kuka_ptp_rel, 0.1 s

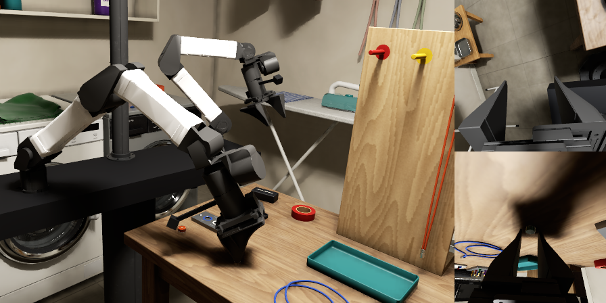R joints 25 51 70 30 81 -15, 548 -52 18, 37 34 -87, -68 74 0, 26. L joints -60 -44 136 66 80 115, 215 431 192, 33 24 -91, -8 -96 -28, 75. Camera 1089 -613 493, -69 66 -30, 67 74 6

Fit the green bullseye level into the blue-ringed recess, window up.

R: GRIP(19.3)
